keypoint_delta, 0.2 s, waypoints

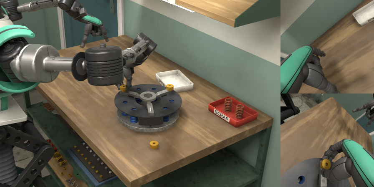R -62 702 1316, 0 100 -2, -63 2 78, 18, tips 11 28 124, 23 61 125, 7 61 125, -10 43 56, -22 42 51. L -194 650 1625, 1 100 0, -83 0 -55, 72, tips 16 13 123, 15 -106 124, 6 -43 74, -10 -40 66, -22 -39 59. Base. Camera 796, 0 48 87, 100 0 0

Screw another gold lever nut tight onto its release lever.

R499502499479501507517500494t508522494i498487495m499494499r500500500l500500501 L500500500496500498504500503t500500500i500500500m500500500r500500500l500500499 B500500500
